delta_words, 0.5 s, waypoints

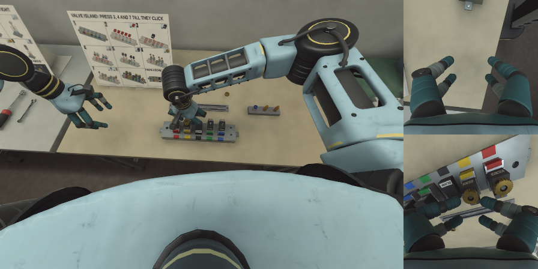R -51 478 279, 6 99 14, -92 0 39, 27, tips 19 -22 109, 19 21 109, -19 21 109, -19 -22 109. L -350 406 245, 22 98 2, 7 0 -100, 58, tips 19 37 131, 19 -37 131, -19 -36 131, -19 37 131. Base. Camera 571, 0 92 40, 100 0 0

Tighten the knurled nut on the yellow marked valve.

R right 0 tipaway 0 close 12t500507500i500493500m500493500r500507500 L right 0 tipaway 0 open 1t500500500i500500500m500500500r500500500 B500500500
